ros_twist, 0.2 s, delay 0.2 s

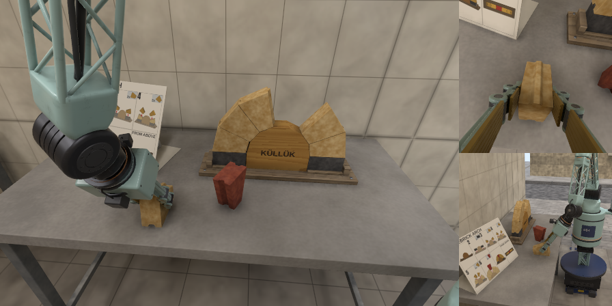R 676 -329 54, -1 -54 -84, -100 0 1, 54. Camera 432 149 514, 8 -84 -53, -100 -9 0

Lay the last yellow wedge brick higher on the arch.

twist: {linear: {x: -0.094, y: -0.043, z: 0.137}, angular: {x: 0.19, y: 0.35, z: 0.35}}
gripper: {position: 0.041}
